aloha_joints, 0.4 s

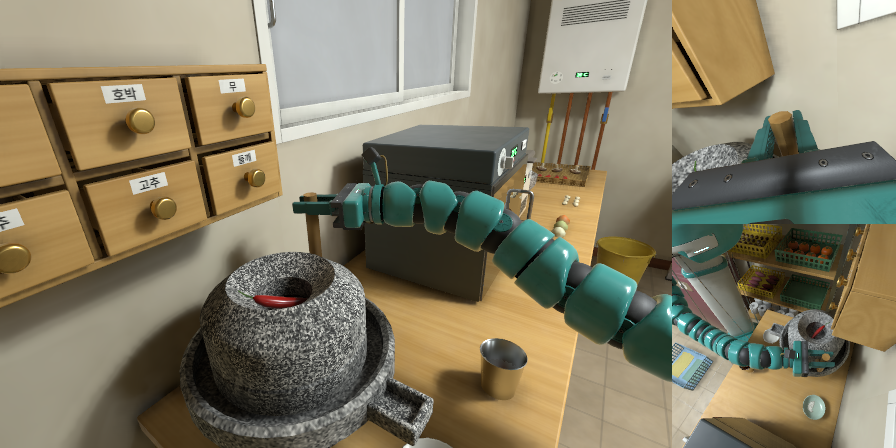R joints -7 25 -15 10 45 -14 134, 774 371 310, 40 91 -4, 91 -40 0, 26. Torso joints 553. Camera 151 381 525, 92 -10 -39, -14 -99 -6
[-0.126, 0.444, -0.266, 0.166, 0.792, -0.246, 2.337, 0.23, 0.553]

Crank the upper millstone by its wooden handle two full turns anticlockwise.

[-0.366, 0.515, -0.135, 0.068, 1.051, -0.196, 2.124, 0.20, 0.553]
